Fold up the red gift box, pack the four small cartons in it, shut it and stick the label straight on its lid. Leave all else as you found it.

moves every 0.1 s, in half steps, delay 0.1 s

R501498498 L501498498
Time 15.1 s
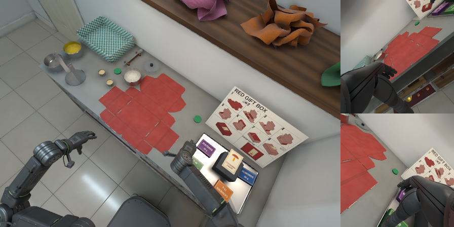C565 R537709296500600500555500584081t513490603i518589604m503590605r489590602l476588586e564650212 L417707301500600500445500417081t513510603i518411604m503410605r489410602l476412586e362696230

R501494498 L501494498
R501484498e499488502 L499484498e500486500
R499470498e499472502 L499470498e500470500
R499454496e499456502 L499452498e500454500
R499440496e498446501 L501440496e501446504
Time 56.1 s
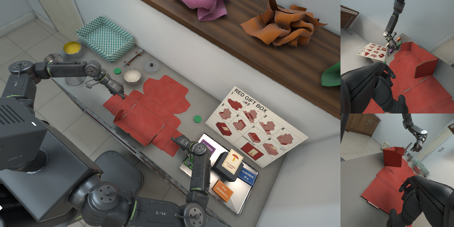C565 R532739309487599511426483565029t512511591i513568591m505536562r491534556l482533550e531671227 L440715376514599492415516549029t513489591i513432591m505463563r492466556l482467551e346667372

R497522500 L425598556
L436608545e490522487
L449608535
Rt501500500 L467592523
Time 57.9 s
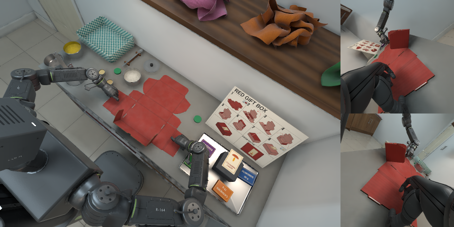C565 R531740311489599510425485564030t514509591i513568591m505536562r491533556l482533550e531673230 L431740383513599492415515551030t513490591i513432591m505463563r492466556l482467551e345675369

R496484501 L503484495t499498499
R494476502t499502499 L503476495
R492470503t499503499 L505468494
R489464506 L507464492t500497499
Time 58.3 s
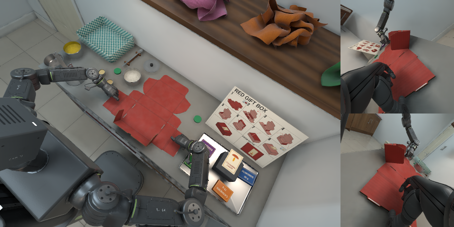C565 R531738311489599510425485564031t513509591i513568591m505536562r491533556l482533550e532672229 L431738383513599492415515551030t513491591i513432591m505463563r492466556l482467551e345674369

R486460508t499504499e506482501 L511460489t500497499
R480456513e507480502 L516454485
R474454515t499505498 L522452480t500496498
R468454520 L530454477
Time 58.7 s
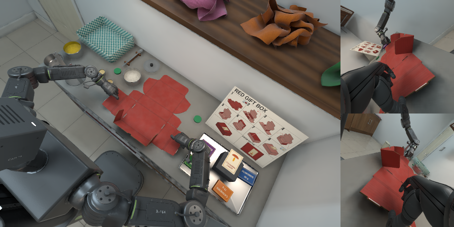C565 R530731312489599510425485564031t513509592i513568591m505536562r491533556l482533550e533668228 L433731382513599492415515551031t513491591i513432591m505463563r492466556l482467551e344671370

R463458524t499506497 L535458473t500495498
R457466529 L541466468
R453474531 L544472466499500498500
R453484531t500502499 L545482467
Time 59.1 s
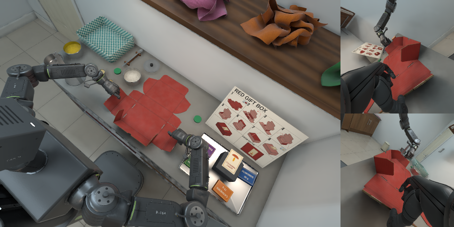C565 R524723317489599510425485564025t512514590i513568591m505536562r491533556l482533550e533667229 L439723377513599492415515551027t512487590i513432591m505463563r492466556l482467551e346670372

R463492527 L539490472
R491502505t500499500 L509500493t501501500
R522510483t500498500 L475508514
R543520467t500497500 L453520531t500502501e474488493
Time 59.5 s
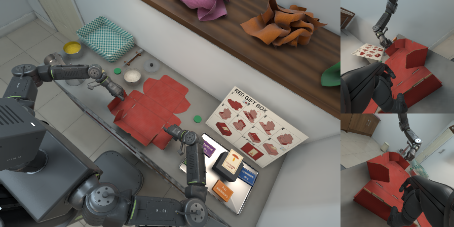C565 R520722319489599510425485564025t513515589i513568591m505536562r491533556l482533550e533667230 L443722375513599492415515551026t513486589i513432591m505463563r492466556l482467551e348671372

R549528462t500497501 L447526533t500503501
R546524464t500497501 L450522534
R541514468 L457512529
R528502478 L468502520
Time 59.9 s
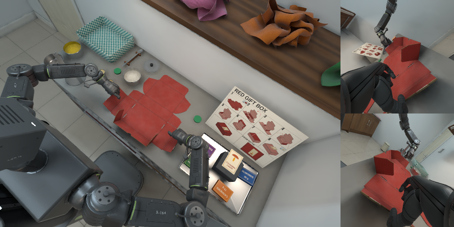C565 R528726313488599510425484564028t513512590i513568591m505536562r491533556l482533550e533667227 L435726381514599492415516551029t513489591i513432591m505463563r492466556l482467551e343669370

R515498486500500500500
R503498495
hold
hold
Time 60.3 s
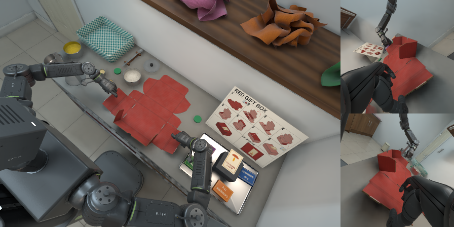C565 R531726311488599510425484564028t513511591i513568591m505536562r491533556l482533550e533667227 L432726382514599492415516551029t513489591i513432591m505463563r492466556l482467551e342669370

hold
R513480533 L526480523
R526464569e510500568 L554464547500498500500
R528470605500502500500 L590470559500496500500
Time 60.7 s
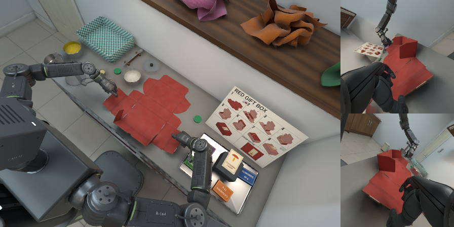C565 R532725314488599510425484564028t513511591i513568591m505536562r491533556l482533550e533667231 L433725384514599492415516550029t513489591i513432591m505463563r492466556l482467551e346670372

R519492622500504500500 L608492558500494500500
R507516626 L617516549502494499500
R498534618502504499500 L612534537502494499500e624528515
R489562587 L585562518
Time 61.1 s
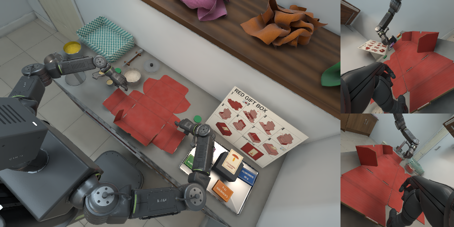C565 R536724334487599510426484565028t513511591i513568591m505536562r491533556l482533550e532671252 L451724394514599492414516548029t513489591i513432591m505463563r492466556l482467551e365675376

R483582554 L556582500
R483586524500502497500 L528584491
R486570508 L513568490
R491542502 L505540494
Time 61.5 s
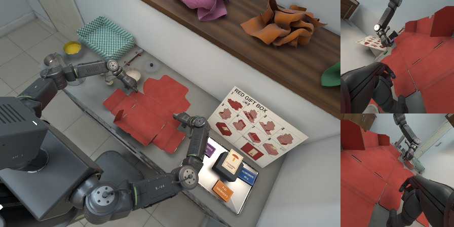C565 R534737343488599510427484566028t513511591i513568591m505536562r491533556l482533550e527677261 L461736395514599492413516547029t513489591i513432591m505463563r492466556l482467551e374681374

L500518497
hold
hold
hold
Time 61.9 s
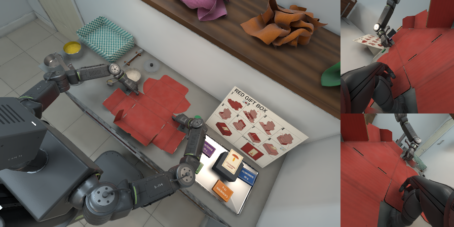C565 R533740343489599511427485566028t512511590i513568591m505536562r491533556l482533550e527678262 L461740395514599492413516547029t513489591i513432591m505463563r492466556l482467551e375682373

R491502505 L505500494
R485500507 L510498490
R482500509t501500500 L513498487
R487500505 L510498490
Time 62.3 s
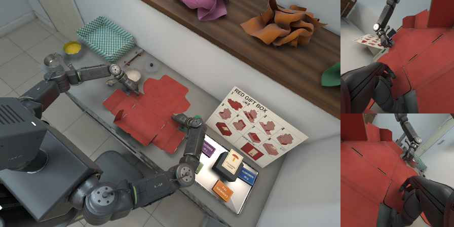C565 R532740345489599510427485566028t513511590i513568591m505536562r491533556l482533550e526678262 L462740394514599492413516547029t513489591i513432591m505463563r492466556l482467551e376682373

R490500503 L507498492
R491500502
R491492502 L503492495500500500500
R493484501 L503484495t500497499
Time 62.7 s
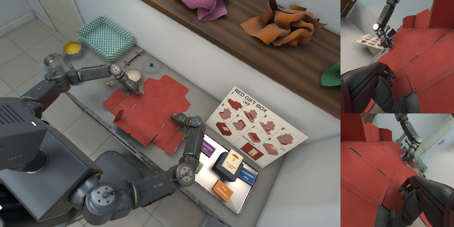C565 R531740345489599510427485566030t513509591i513568591m505536562r491533556l482533550e526678262 L463740393514599493413516547031t513491591i513432591m505463563r492466556l482467551e376682373

R491476502t501503499e509486498 L503474495
R491470502 L505468494t500496499
R488464504 L507464492t500496498
R488460507t501504498 L511460489t501495498
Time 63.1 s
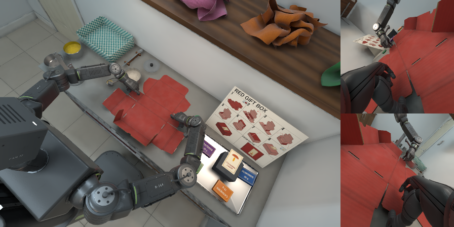C565 R531736345489599510427485566030t513509591i513568591m505536562r491533556l482533550e528676261 L463735393514599493413516547031t513491591i513432591m505463563r492466556l482467551e375680374

R481454512t501505498 L516456485
R474452515t500505498 L522452480e509478511
R466454519 L530456477t501495498
R466462519 L530462477
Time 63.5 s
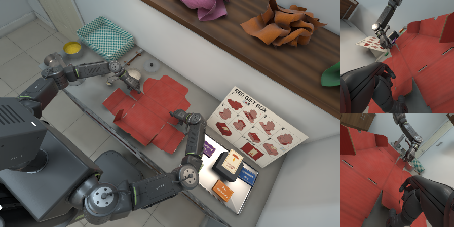C565 R528728347489599510427485566028t514511590i513568591m505536562r491533556l482533550e530673260 L466727391514599493413515547028t513488590i513432591m505463563r492466556l482467551e375677376

R483472508 L513472487t501497499
R506484495501500504500t500502499 L491486505499500498500
R530512477509500511500 L466512521494500489500t501501500
R544538466516500518500t500498500 L452538530488500479500t500503501
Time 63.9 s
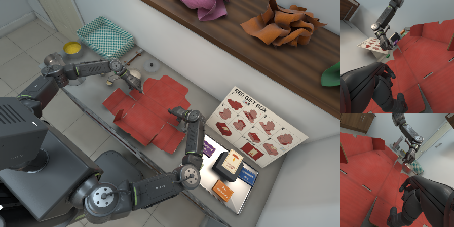C565 R528725348487599511427483566025t513514589i513568591m505536562r491533556l482533550e530672260 L466725391515599492413517547025t514485589i513432591m505463563r492466556l482467551e374676376

R540568466520500522500t500497501 L455566527486500473500
R529578475520500522500 L468580520486500473500t499503501
R513562487514500515500 L483562511491500482500
R505534494 L491534502
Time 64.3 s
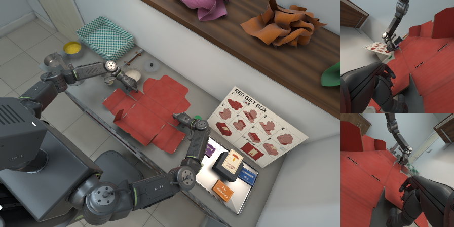C565 R533737344475594522430466563028t513511590i513568591m505536562r491533556l482533550e526680261 L461737395530594484417534545029t513489591i513432591m505463563r492466556l482467551e372684372

L496510498
hold
hold
hold
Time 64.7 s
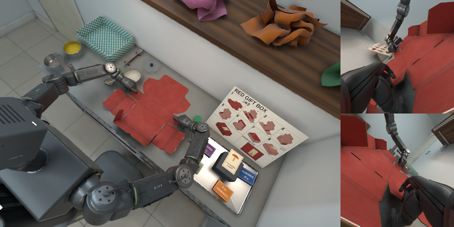C565 R533738343475594523430466563028t513511590i513568591m505536562r491533556l482533550e525681262 L460737395530594484417534545029t513489591i513432591m505463563r492466556l482467551e373685371

R480490510 L517488486
R462478520e506492495 L533476474
R453460527496502495500 L543458467504500505500
R451446528494502492500 L544448466505500509500e516470518
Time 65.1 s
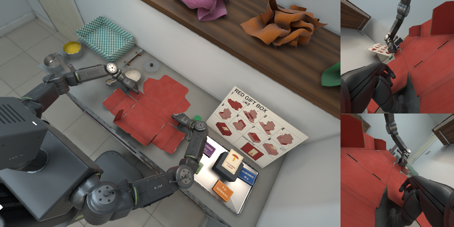C565 R528734347476595522430468564028t513511590i513568591m505536562r491533556l482533550e526680260 L466733391529595485417533545029t513489591i513432591m505463563r492466556l482467551e374685372

R444442536491500489500 L550444461508500514500
R436446542489500489500 L561448455508500514500
R427462549 L571462447
R424478552 L572478446
